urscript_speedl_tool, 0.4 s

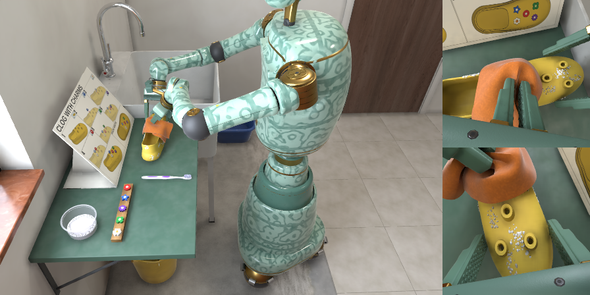R -269 878 1241, -5 80 -59, -100 0 7, 79. L -260 827 1159, -52 81 25, 43 -1 90, 8. Base. Camera 939, 0 64 77, 100 0 0

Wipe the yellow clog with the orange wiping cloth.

speedl(in_tool([0.000, 0.000, 0.000, 0.00, 0.00, 0.00]), a=5) # right
rq_move(89) # right
speedl(in_tool([-0.001, 0.000, 0.000, 0.00, 0.00, 0.00]), a=5) # left
rq_move(237) # left
set_base([0.000, 0.000, 0.000])
